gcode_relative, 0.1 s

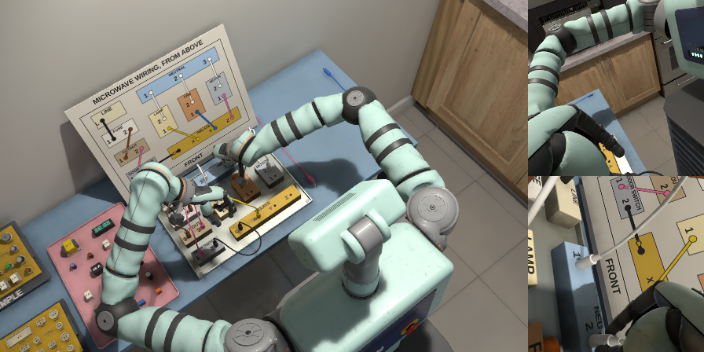R 589 -18 58, 13 -23 -97, 87 50 0, 4, tips 12 27 104, 13 51 105, 5 37 62. L 365 118 241, -42 0 -91, 0 100 0, 12, tips 13 -22 105, 12 -56 106, 6 -37 62. Base. Camera -99 257 1289, 42 -23 -88, -58 -81 -6

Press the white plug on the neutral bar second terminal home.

T1 G91 G1 X0.0 Y0.0 Z0.0 A0.0 B0.0 C0.0 S0.0
T2 G91 G1 X0.0 Y0.0 Z0.0 A0.0 B0.0 C0.0 S11.8
